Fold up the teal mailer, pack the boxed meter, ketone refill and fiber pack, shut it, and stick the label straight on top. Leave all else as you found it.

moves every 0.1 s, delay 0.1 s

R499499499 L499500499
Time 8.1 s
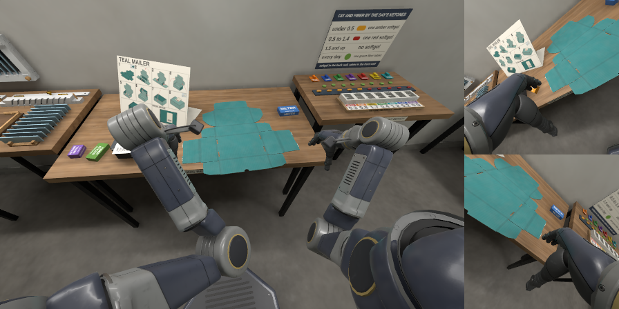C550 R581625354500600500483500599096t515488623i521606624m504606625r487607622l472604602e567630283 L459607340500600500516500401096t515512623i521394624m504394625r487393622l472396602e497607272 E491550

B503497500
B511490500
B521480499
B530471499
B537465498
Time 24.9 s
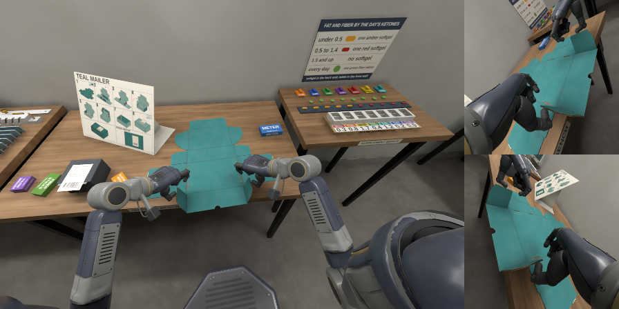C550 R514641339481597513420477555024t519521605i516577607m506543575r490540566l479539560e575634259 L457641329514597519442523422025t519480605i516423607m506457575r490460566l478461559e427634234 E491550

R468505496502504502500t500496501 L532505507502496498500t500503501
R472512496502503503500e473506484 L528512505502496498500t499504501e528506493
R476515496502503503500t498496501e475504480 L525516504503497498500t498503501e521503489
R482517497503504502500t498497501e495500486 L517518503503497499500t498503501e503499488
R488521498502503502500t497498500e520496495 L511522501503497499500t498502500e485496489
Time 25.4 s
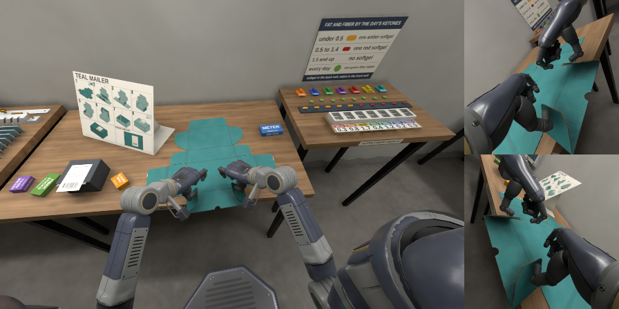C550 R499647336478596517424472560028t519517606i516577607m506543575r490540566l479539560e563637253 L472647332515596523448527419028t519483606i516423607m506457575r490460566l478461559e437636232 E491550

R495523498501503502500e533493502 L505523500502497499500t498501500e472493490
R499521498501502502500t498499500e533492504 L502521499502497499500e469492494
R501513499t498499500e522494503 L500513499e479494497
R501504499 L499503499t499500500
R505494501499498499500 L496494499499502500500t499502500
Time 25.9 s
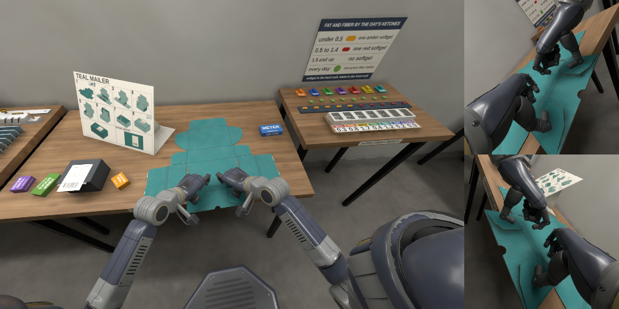C550 R497655337476595520428469562027t516518607i516577607m506543575r490540566l479539560e575634253 L474655333515595527452531418028t516482606i516423607m506457575r490460566l478461559e426634228 E491550

R510482502498496497500 L491481499497505501500
R515471501497494496500e497501516 L485470497496507503500e497501517
R520467500496492495500e515493530 L481466494495508503500e477493524
R524468506497491495500t501501500e530485541 L476468498495508504500t501500500
R527474517497492495500 L469474506495508504500t501499500
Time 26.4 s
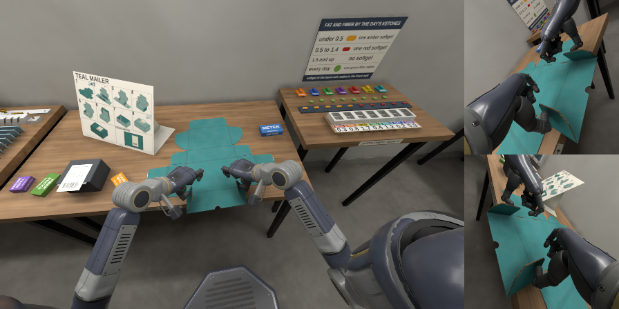C550 R505643337481597512420478555029t515516607i516577607m506543575r490540566l479539560e577633260 L466643331514597519442523422029t515484607i516423607m506457575r490460566l478461559e423633235 E491550

R524485529497494496500 L468485519496506503500
R516499540 L472499533
R510508546 L477509541
R507511547 L478512542
R507512546e500483529 L478512542e490483528
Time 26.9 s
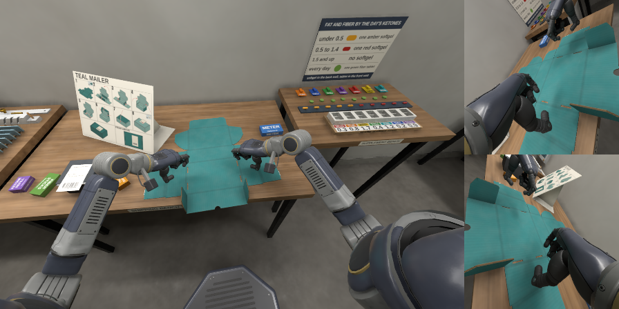C550 R515640357485599508415483550028t516517607i516577607m506543575r490540566l479539560e588622282 L451640346511599513436517425029t516483607i516423607m506457575r490460566l478461559e406622251 E491550

R508513546 L478512542501500500500
R508512547 L478512541
R507512546 L478512541
R507513543 L480513539
R506515537 L482515533
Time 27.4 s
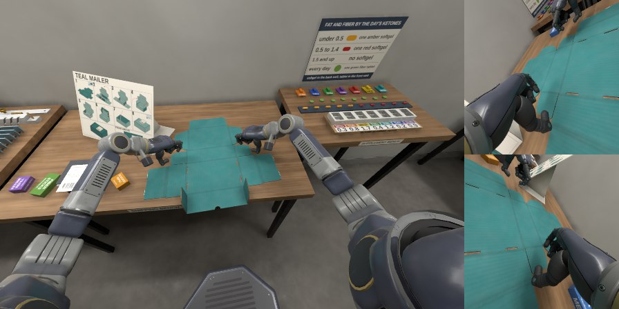C550 R518646383485599508415483550028t516517607i516577607m506543575r490540566l479539560e585613299 L439646369512599513436517425029t516483607i516423607m506457575r490460566l478461559e403613268 E491550

R505518527 L486519523
R503522514 L492522512
R502522504 L497521504
R501518499 L500518500
R497511498 L503512499
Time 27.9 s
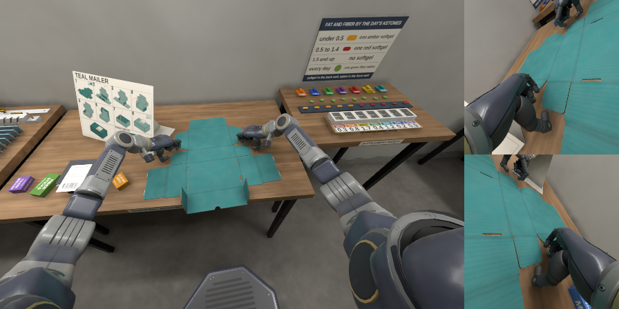C550 R520657393485599508415483550028t516517607i516577607m506543575r490540566l479539560e578609306 L434657379511598513436517425029t516483607i516423607m506457575r490460566l478461559e407609277 E491550

R492504497e497499503 L508505500e502499503
R490503497e498498503 L509502500
L506502500
R495502498 L505501500
R496499498t503501499 L504498500
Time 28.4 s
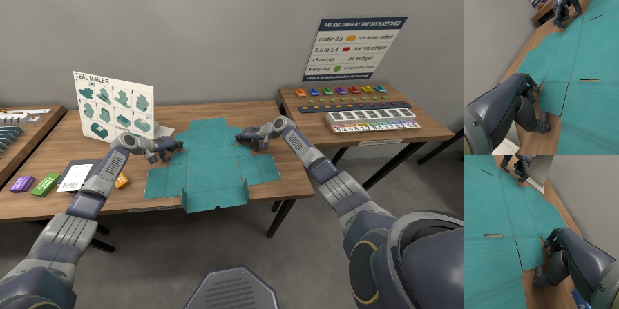C550 R518658394486599509415483550029t514516607i516577607m506543575r490540566l479539560e577609307 L436658380511599514436517425029t514484607i516423607m506457575r490460566l478461559e408610279 E491550

R496495498500500501500t503502499 L505494499t503499499
R495490498501501502500t504502499 L505490499501499499500
R494486497501502502500 L506486499501498498500
R492483496 L509483499t504498498
R489482495500502501500t505503498 L512481499501498499500t505498498
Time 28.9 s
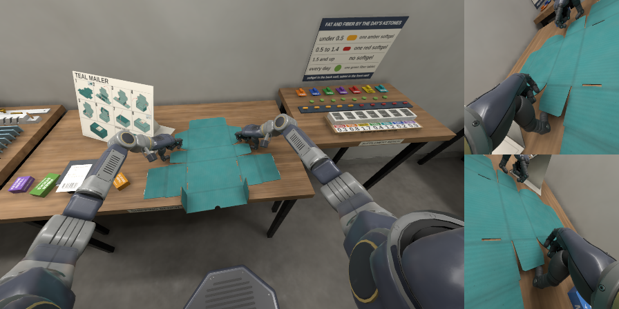C550 R517654393485598510416482551029t514516607i516577607m506543575r490540566l479539560e578609306 L436654380512598514438518424030t513484607i516423607m506457575r490460566l478461559e407609277 E491550

R485481495500502502500t506503498 L515481500501498498500t506498498
R481482495501502503500 L519482501501498498500t506498499
R476484495501503502500t507502499 L523484503502498498500t507499499
R472488494501503502500 L527489503502497498500e503499504
R469493494501503502500t505499500 L530493503501497498500t505501500
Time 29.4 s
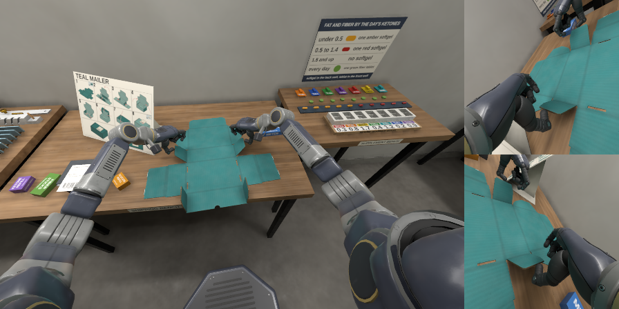C550 R510643393482598513419478554025t517520605i516577607m506543575r490540566l479539560e578608308 L444643382513597518441522423026t517481606i516423607m506457575r490460566l478461559e406608279 E491550

R468498493501503502500 L532498504501497499500
R468504492501503502500t501497501e491504502 L533503504502496499500t503504501
R470510492501503503500t500496501e490506500 L531509503503496498500t501504501
R473515494502504503500t499496501e488508497 L528516502503497498500t499504501
R478519495502504502500t498497500 L522519501503497498500t498503500
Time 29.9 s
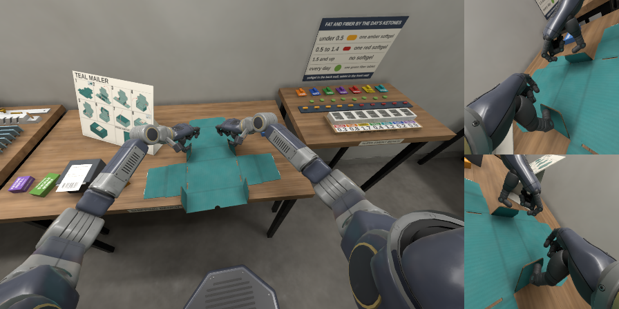C550 R495643390479597515422475558027t520518606i516577607m506543575r490540566l479539560e574609308 L458643384514597521446526420028t520482606i516423607m506457575r490460566l478461559e411609280 E491550

R487523496502503502500t498498500 L514523500502497499500t497502500
R494523497502503502500t498498500 L507523500502497499500
R498521499502503502500t498499500 L502521500502497499500t498501500
R500514499t498499500 L500515499502498499500
R501506499 Lt498500499
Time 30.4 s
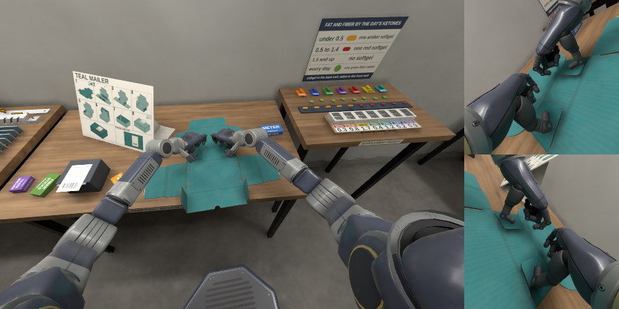C550 R488655389477595519427470562029t517516607i516577607m506543575r490540566l479539560e569615304 L465655385515595526451530418030t517484607i516423607m506457575r490460566l478461559e416615279 E491550

Rt499499500
R501505500500500500500t499498500
Lt500501500
R504498500499499499500 L496497500499501501500
R509485501498496498500 L491484499497504502500
R516468502498493497500 L484468497496507502500e483481509
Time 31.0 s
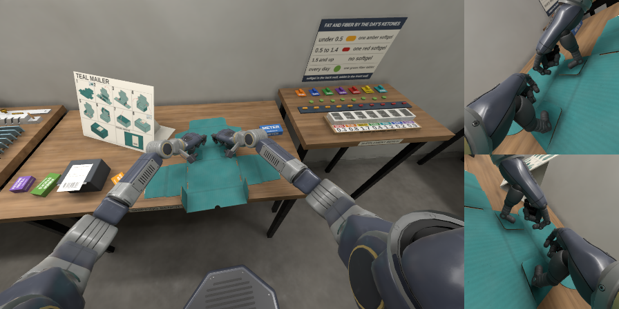C550 R489655389478596519427471562028t516517607i516577607m506543575r490540566l479539560e569615305 L465655385515595526451530418029t516483607i516423607m506457575r490460566l478461559e416615279 E491550

R523458501497491495500 L478458493495509504500
R532461498496491494500t501501499 L470461487495509504500
R540470493496491495500t501501500e522481506 L465470480495509503500t500499500
R545483486497493497500 L462483472496507503500
R546494477499495498500 L464493464498505501500
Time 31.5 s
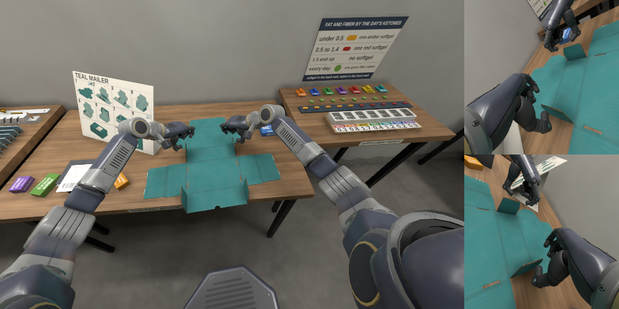C550 R504637388484598510416481551028t516517607i516577607m506543575r490540566l479539560e579605309 L451637379512598515438519424029t516484607i516423607m506457575r490460566l478461559e406605280 E491550

R545502472499496499500 L466502459499504500500e484512465
R545507471499497500500 L466508458500503500500e487513463
R544514474500497500500 L466515461500502500500
R542522478 L467522465499502500500
R539527481499498500500 L470526469499502500500
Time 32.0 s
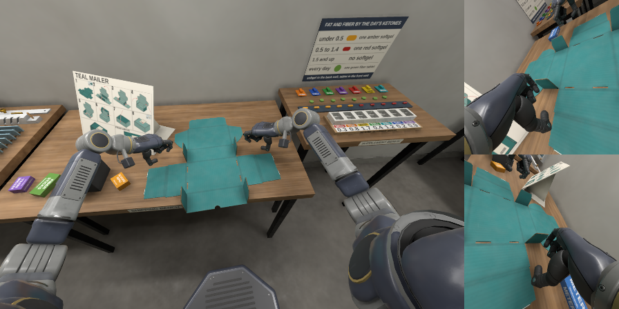C550 R529639375485598509412482545028t516517607i516577607m506543575r490540566l479539560e592612294 L431639359512598514432518429028t516483607i516423607m506457575r490460566l478461559e398612261 E491550

R535527483499498500500e507509477 L472527473499502500500
R528526487 L477526478
R519525491 L485525485500501500500
R511523494499499499500 L492523492
R505518497 L497518497
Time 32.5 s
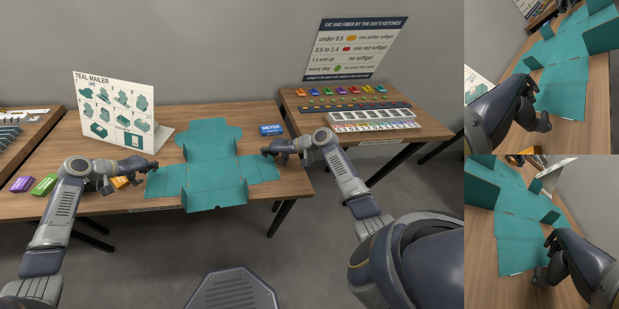C550 R545652368484598508412482543028t516517607i516577607m506543575r490540566l479539560e594619281 L418652346513598513430518430028t516483607i516423607m506457575r490460566l478461559e401619249 E491550

R498512499 L502512499e500500500
R492505498 L508505500e500499501
R491503497 L509502500
R494503499t501500500 Lt501501500
R496501499500500501500 L504500500t502501500
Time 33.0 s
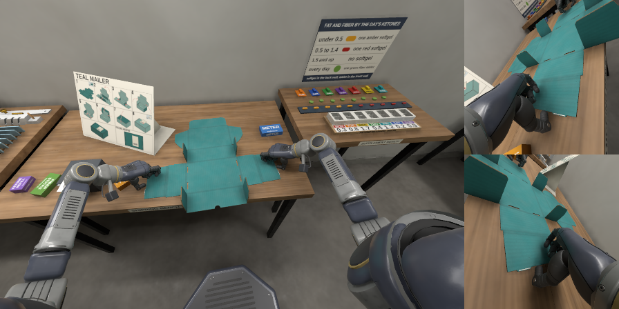C550 R545659367485599507411484542028t515517607i516577607m506543575r490540566l479539560e592620281 L419659346512598513430517431028t515483607i516423607m506457575r490460566l478461559e402620248 E491550

R497498499 L503497500
R496494499500499502500 L503493500500501499500t503500500
R496489499501499502500t502501499 L504488500
R495484497 L506484499501501499500
R493481496500499502500t503502498 L508482499501502499500t503498499
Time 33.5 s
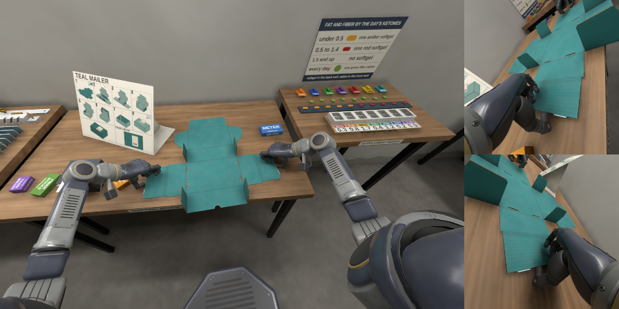C550 R545657367484598507411483541029t515516607i516577607m506543575r490540566l479539560e593620280 L419656345512598512429517431030t515485607i516423607m506457575r490460566l478461559e401619248 E491550

R489480496500498502500 L512480500501502498500
R484479496501498502500t504502499 L516479501501502498500
R479478496501498502500t504502499e502496506 L521479502501502498500t504497498
R475480495500497503500 L526480503501502498500
R472485494500497503500t504502499 L529484503501503497500
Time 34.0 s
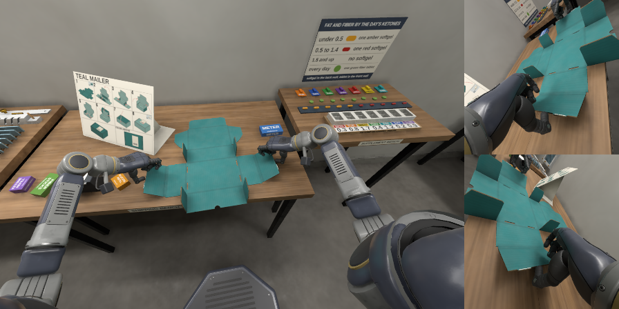C550 R540645366482598508410480538029t515516607i516577607m506543575r490540566l479539560e594618283 L424645346514598514427520434030t515484607i516423607m506457575r490460566l478461559e400618250 E491550

R470490494501498503500 L530490504502503497500t504499499e502500506
R476494495 L523494503t503500500
R487498496500499501500t502499500 L512498500t501501500
Lt500502500
Rt501498500
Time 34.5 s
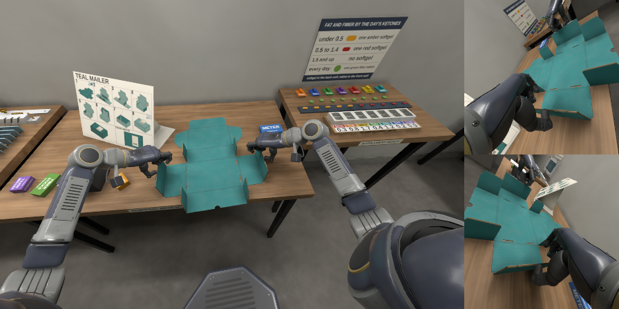C550 R529640364479597508409477535026t518519606i516577607m506543575r490540566l479539560e593617285 L435640348518597515426523437026t518481606i516423607m506457575r490460566l478461559e400617253 E491550

hold
Rt500497501 Lt500503501
R502496499t500489508i499508510 L500497494500502500500
R507488499499500498500t500482516i499517518 L496492486499504501500t500503501
R498483497498501496500t496474516i499523515 L499488476499507501500
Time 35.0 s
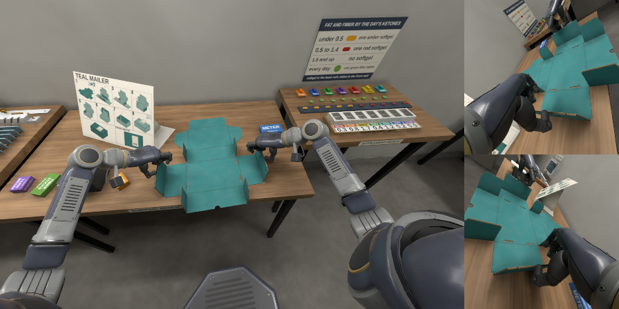C550 R529639364479597508409477534030t517516608i516579610m506543575r490540566l479539560e593617286 L435639347518597515425523438029t517483607i516423607m506457575r490460566l478461559e400617252 E491550

R477483492498503495500t497478508i501517506 L508486467499511501500t499500500
R459488488497505494500t500488501i501508500e495492519 L520490463499513500500
R451492487497506493500t500496499i500504499e490490524 L531496464500513499500
R449500489497506493500t500499500i500503499e483491527 L538500465500513499500t500499500
R450510491497506492500 L540500466500513498500
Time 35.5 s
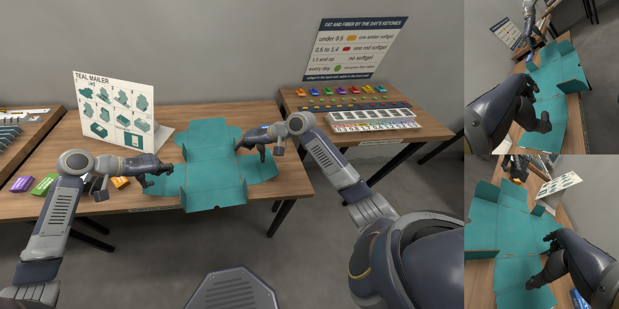C550 R515632360490599504409489541070t516488623i515604624m506543575r490540566l479539560e592612294 L443634330519598511414522454029t516484607i516423607m506457575r490460566l478461559e401619246 E491550

R454518494496505492500 L540500466500513498500e511510491
R460521496496505493500 L540501466500513498500e511508491
R470524497498504495500 L538503468500512499500e513509492
R482526498499503497500 L535507471500511499500e515510492
R493525499 L527514479500508499500e515510491
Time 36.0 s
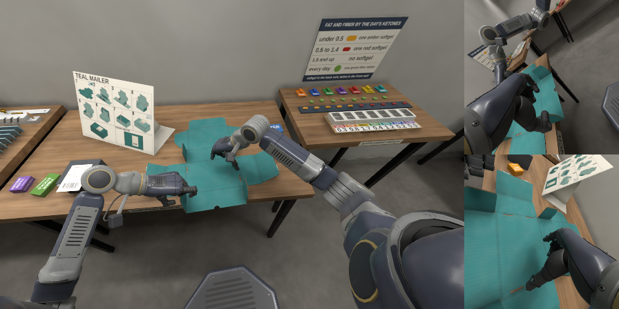C550 R493642356504600498413504549070t515488623i515603625m506543575r490540566l479539560e578609306 L465635312524597506406525476029t516483607i516423607m506457575r490460566l478461559e408625240 E491550

R499521499 L515522490500504499500e514509490
R500513499 L505525497e511507491
R500505499 L501521500500501500500
L499514501
L500506500
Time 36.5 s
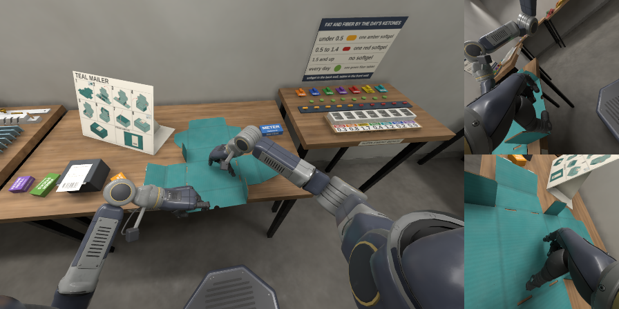C550 R490651356505600497414505551070t515488623i515603625m506543575r490540566l479539560e576612305 L472645307525597504405526484029t516483607i516423607m506457575r490460566l478461559e415629235 E491550

hold
hold
hold
R499508500 L497502501
R498516500 L494505502
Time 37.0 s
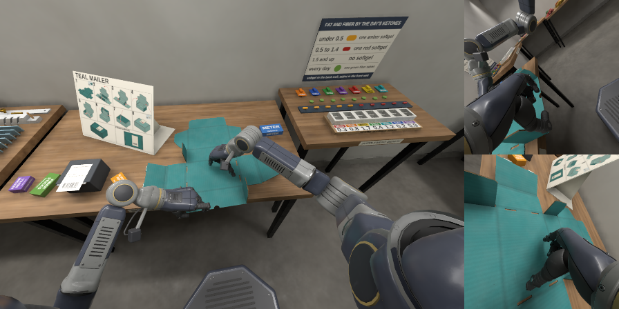C550 R491651356505600497414505551070t515488623i515603625m506543575r490540566l479539560e576612305 L472647307525597504405526484029t516483607i516423607m506457575r490460566l478461559e415629235 E491550

R498517499 L495506504
R500513499 L498504505
R501514499i500504499 L499502508
R501514499i501505499 L498501510
L497501510
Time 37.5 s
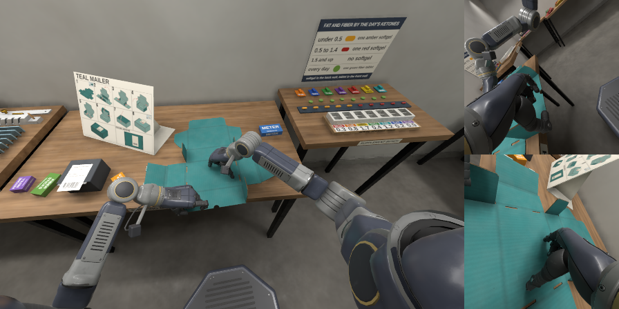C550 R489655358501600500414501551070t515488623i514603624m506543575r490540566l479539560e575615304 L470649311525597504405526484029t516483607i516423607m506457575r490460566l478461559e413629238 E491550

Ri501504499 L498500510
Ri501505498 L499493511
L498486511
Ri502504499 L497484514
R500512499 L498484518t498500499
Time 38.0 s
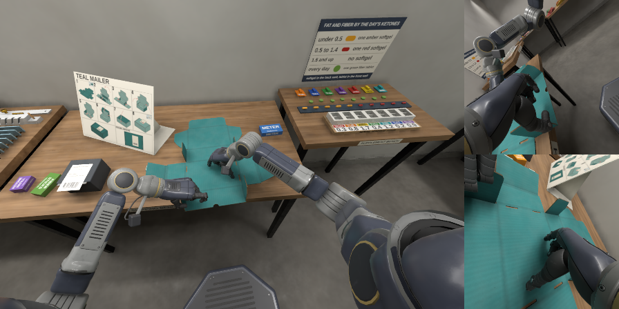C550 R489656358501600500414501551072t515488623i514607623m506543575r490540566l479539560e575615303 L469645317525597504405526484029t518483607i516423607m506457575r490460566l478461559e410627244 E491550

L498485521
L497486523
Ri504498501 L497490525t495500500
L497494527
Rt499498499i504496502 L496499528t494500500e495487522
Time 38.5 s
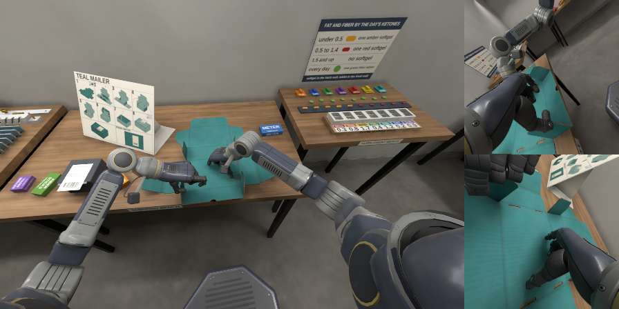C550 R489656358502600499414503552072t516489624i513610622m506543575r490540566l479539560e575615304 L469638327525597504405525484028t519483607i516423607m506457575r490460566l478461559e405620257 E491550

Rt499497499i505495503 L496504527e497489520
Ri505494503 L496508525t494501500e501493516
Rt499497499i505493503 L497512521t495502500e503496513
Ri505492504 L497513516e503498508
Rt498497499i505492504 L498512510t500503500
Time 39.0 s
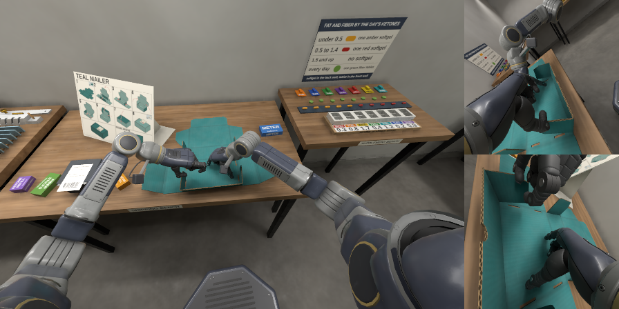C550 R489656358502600499414502552073t516489623i514610622m506543575r490540566l479539560e575615304 L467637341524597505404524484027t512481606i516423607m506457575r490460566l478461559e403614268 E491550

Rt498497499i505491504 L499511503500500498500
Rt497497498i504491503
Ri504491503 L500500494t504503501
Rt497497499 L501490493t505503501
Rt498499500i504489504 L499482503504500499500t506503501
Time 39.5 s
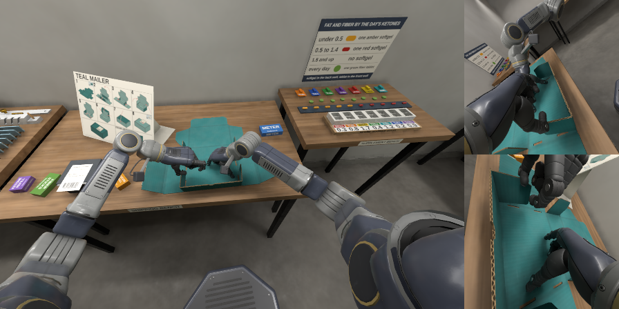C550 R489656358501600500414501552075t515486622i515609622m506543575r490540566l479539560e575615303 L466637342524597505404525484028t511483606i516423607m506457575r490460566l478461559e404613269 E491550

Ri504488504 L496480515510500500500
Rt499501500i504487504 L494487528514500501500t502500500
Ri504487504 L493496537516500502500t500498499e501492513
Rt499502501i504486505 L492500541517500503500e503492514
Rt499503501i504484505 L492501541517500503500e506494513
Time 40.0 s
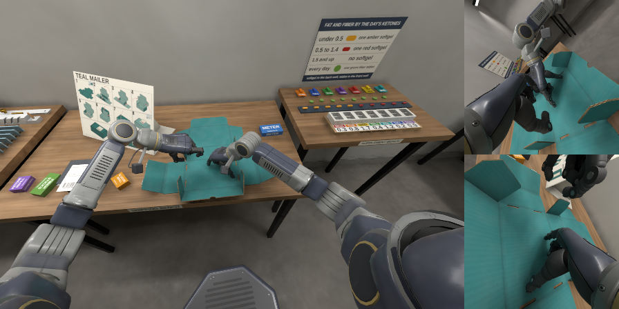C550 R489656358501600500414501552076t514485622i515609622m506543575r490540566l479539560e575615303 L464630356522594526404525490029t517484607i516423607m506457575r490460566l478461559e403610273 E491550

Rt500503501i504483505 L492501541517500503500e507495513
Rt500504501 L493501541517500503500e508496513
L493501541517500503500e510497513
Rt500505502 L492502541517500503500e511496514
L492504540517499503500
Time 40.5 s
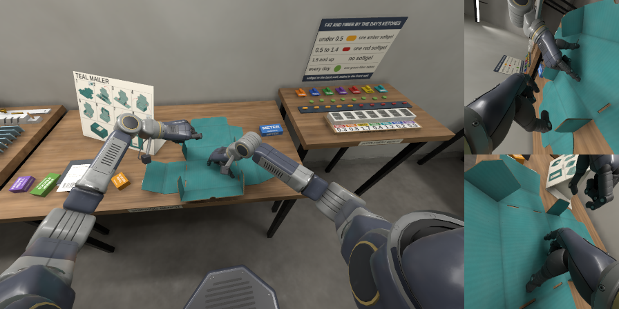C550 R489656358501600500414501552075t515486622i515608623m506543575r490540566l479539560e575615302 L459630380517582554402522498028t517483606i516423607m506457575r490460566l478461559e407607281 E491550

Rt500505501 L493509538517499503500
L495520528513500502500
Rt500504501 L497530515508500501500
Rt500502501 L499532505
Rt499500500 L500528499
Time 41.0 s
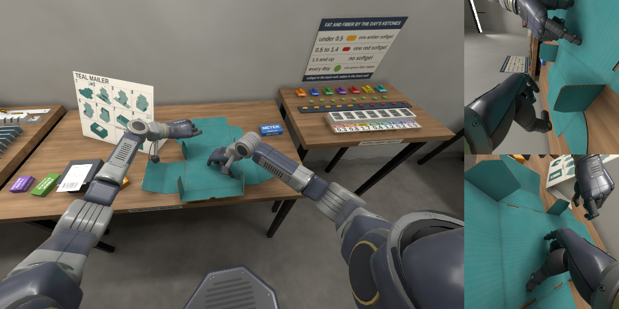C550 R489656358501600500414501552074t515487622i516608623m506543575r490540566l479539560e575615302 L456640395514569571402519502028t517483606i516423607m506457575r490460566l478461559e415608286 E491550

Rt499498499 L500522498
Rt499498499 L500516497
L502508493
L503503488e494506490
L502500488
